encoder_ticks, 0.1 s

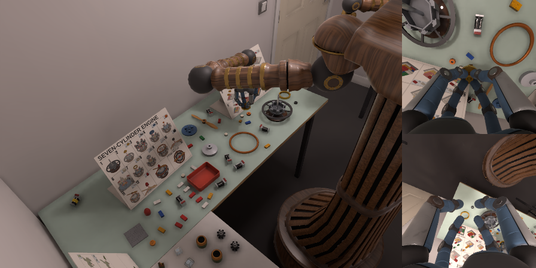R joints 76 79 -89 143 84 -100 -18, 435 -301 1116, 0 0 -100, 10 100 0, 43, tips 0 -32 179, 32 0 179, 0 31 179, -32 0 179. L joints 46 82 -110 112 74 -75 56, 596 176 940, 1 1 -100, -97 23 -1, 14, tips 0 18 178, 16 0 179, 0 -16 178, -17 0 179. Torso joints 443. Base. Camera -409 981 1965, 64 -32 -70, -52 -85 -9
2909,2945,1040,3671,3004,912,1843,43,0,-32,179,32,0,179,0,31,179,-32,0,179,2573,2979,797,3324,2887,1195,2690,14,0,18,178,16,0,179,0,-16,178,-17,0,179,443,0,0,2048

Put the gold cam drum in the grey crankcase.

2910,2944,1039,3672,3002,913,1842,43,0,-32,179,32,0,179,0,32,179,-32,0,179,2513,3007,811,3350,2918,1187,2542,1,0,8,172,-1,0,168,0,0,169,0,0,169,444,0,0,2048
